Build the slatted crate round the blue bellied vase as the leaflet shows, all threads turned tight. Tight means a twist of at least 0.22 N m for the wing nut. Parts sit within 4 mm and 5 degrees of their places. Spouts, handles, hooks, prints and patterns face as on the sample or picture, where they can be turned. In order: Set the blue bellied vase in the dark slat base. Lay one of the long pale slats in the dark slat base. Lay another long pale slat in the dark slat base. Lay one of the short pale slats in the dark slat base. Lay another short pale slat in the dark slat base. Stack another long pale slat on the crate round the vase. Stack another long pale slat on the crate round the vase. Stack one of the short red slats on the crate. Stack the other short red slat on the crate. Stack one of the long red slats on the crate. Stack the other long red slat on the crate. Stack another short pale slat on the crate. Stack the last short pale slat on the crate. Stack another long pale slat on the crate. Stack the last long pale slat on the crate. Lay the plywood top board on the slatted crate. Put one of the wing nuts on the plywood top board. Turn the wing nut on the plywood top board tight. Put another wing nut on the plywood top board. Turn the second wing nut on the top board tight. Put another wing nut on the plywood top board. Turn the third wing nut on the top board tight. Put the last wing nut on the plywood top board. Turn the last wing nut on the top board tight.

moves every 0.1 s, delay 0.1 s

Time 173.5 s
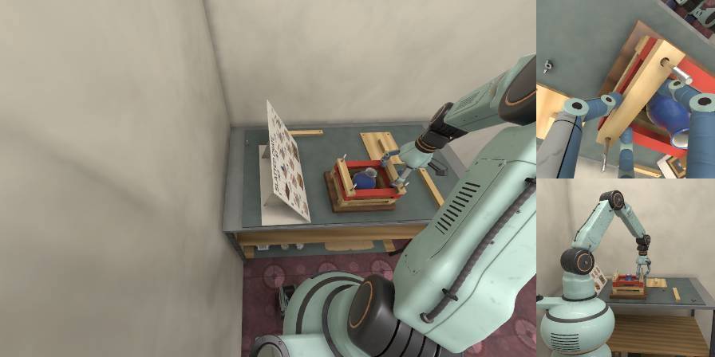C558 R619650350497600501400497495057t500488646i541525647m458526647e583530295

hold
Rt500496499i507504500m493504500
hold
Ri507504500m493504500
Rt500495500i507504499m494503499
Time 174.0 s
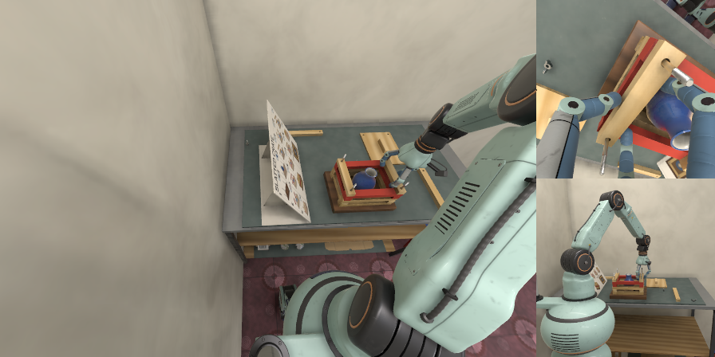C558 R619650350497600501400497495067t500485645i547528647m453529647e583530295

Rt500495501i504501499m497501499
Rt500496502i502500500m499499500
hold
Ri499499500
hold
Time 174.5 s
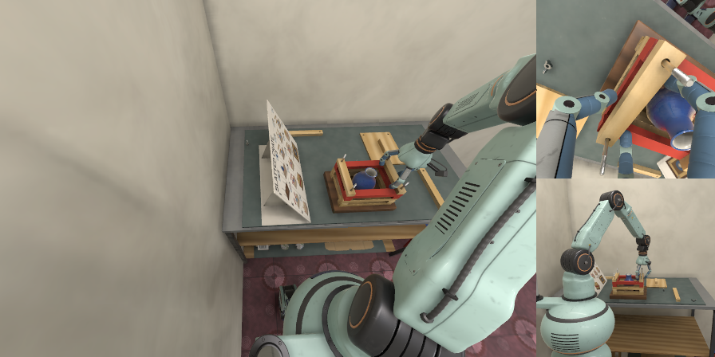C558 R619650350497600501400497495075t500479647i551529647m450529647e583530295

hold
R500487500
R499474499500502500500
R495468496500509500500
R492468492499518500500
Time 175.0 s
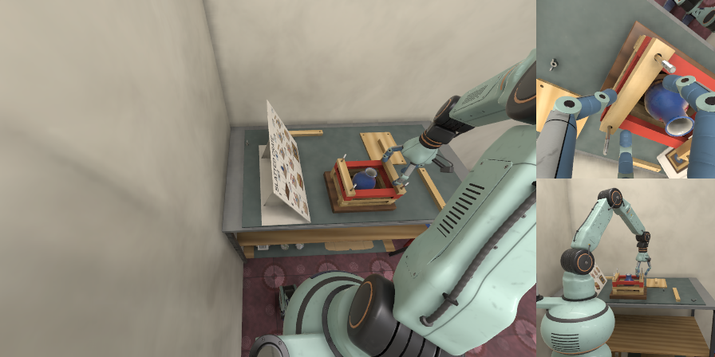C558 R618643349497600501400498498075t500479647i550529647m450529647e582527292

R495475489499527500500
R501485489500535500500
R511495492500538500500
R520503496499537500500
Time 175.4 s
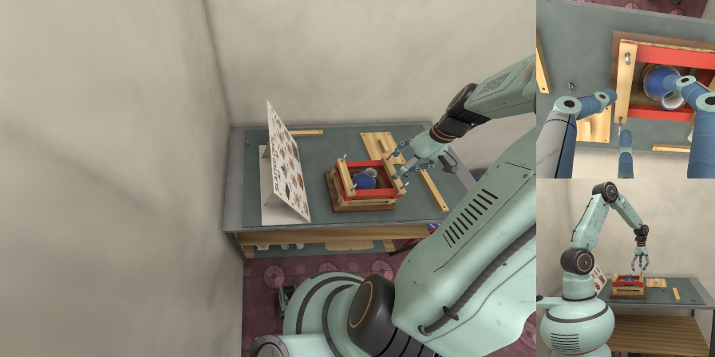C558 R618634345499600502409498541075t500479647i550529647m450529647e577521285

R527509500499538500500
R530512502500538500500
R533514504500538500500
R534515505500538500500
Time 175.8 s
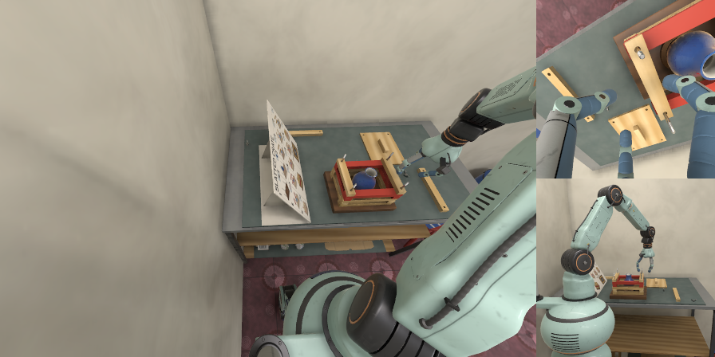C558 R629637345500600502447498585075t500479647i550529647m450529647e583524288

R535516507500538500500
R534517507500538500500
R532518507500537499500
R531518507500538499500
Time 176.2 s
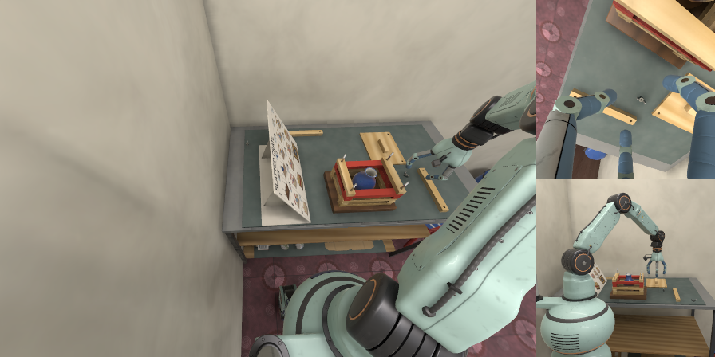C558 R645645348500600501502499600075t500479647i550529647m450529647e593534293

R529517507500538500500
R528518506500538500500
R527518505500538500500
R527519505501538500500
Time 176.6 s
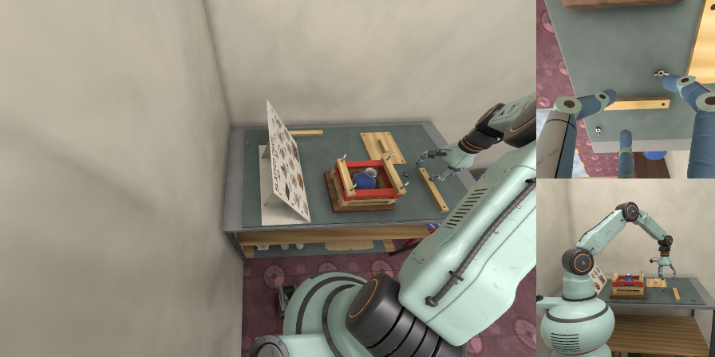C558 R657653351500600500556500583075t500479647i550529647m450529647e602545297

R526521505501538499500
R527523504500538499500
R526525503500536500500
R524526503501533500500
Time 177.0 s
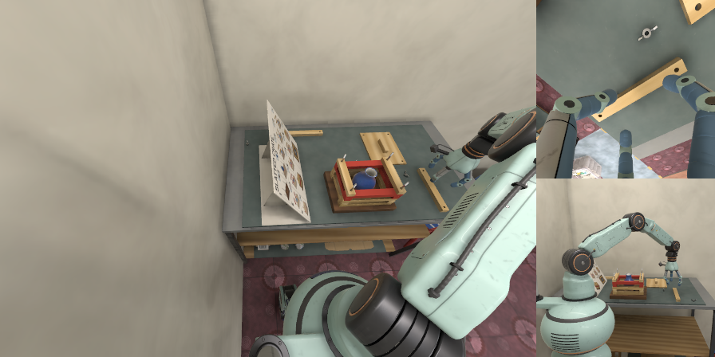C558 R669662352500600499592500539075t500479647i550529647m450529647e611558300

R519525502501526500500
R512521501500518500500
R506512501500510499500
hold
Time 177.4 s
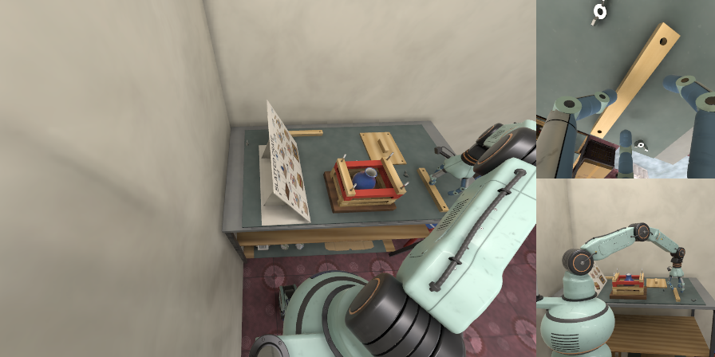C558 R676672353499600499600501504075t500479647i550529647m450529647e617571302

hold
R499500500
hold
R499504501
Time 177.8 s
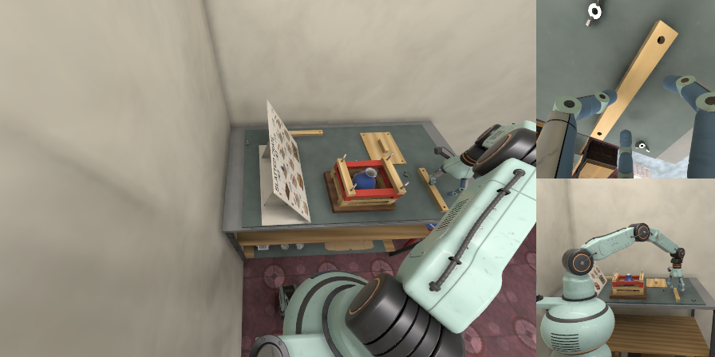C558 R676672353500600500600500503075t500479647i550529647m450529647e617572302

R497512502
R497517501
R499516500
R500512500
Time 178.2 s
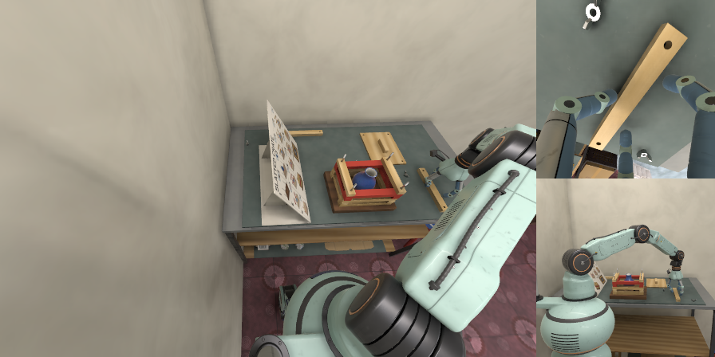C558 R675678354500600500600500503075t500479647i550529647m450529647e617574303

R500505500501499500500
hold
R500500500500500500500
hold
